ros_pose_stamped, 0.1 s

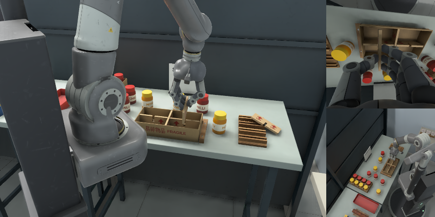R 434 108 130, 0 13 -99, -69 72 10, 2, tips 0 -16 175, 30 8 178, 0 9 178, -30 10 178. Camera -133 -603 591, 48 74 -48, 83 -55 -1
pose: {position: {x: 0.4340, y: 0.1082, z: 0.1303}, orientation: {x: -0.369, y: 0.927, z: 0.060, w: 0.022}}
gripper: {position: 0.0019}
thumb: {thumb_x: 0.0000, thumb_y: -0.0161, thumb_z: 0.1754}
index: {index_x: 0.0303, index_y: 0.0084, index_z: 0.1780}
middle: {middle_x: 0.0000, middle_y: 0.0091, middle_z: 0.1782}
ring: {ring_x: -0.0303, ring_y: 0.0103, ring_z: 0.1775}

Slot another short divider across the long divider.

pose: {position: {x: 0.4340, y: 0.1083, z: 0.1252}, orientation: {x: -0.368, y: 0.927, z: 0.066, w: 0.020}}
gripper: {position: 0.0000}
thumb: {thumb_x: 0.0000, thumb_y: -0.0055, thumb_z: 0.1704}
index: {index_x: 0.0303, index_y: 0.0017, index_z: 0.1750}
middle: {middle_x: 0.0000, middle_y: 0.0026, middle_z: 0.1758}
ring: {ring_x: -0.0303, ring_y: 0.0055, ring_z: 0.1755}
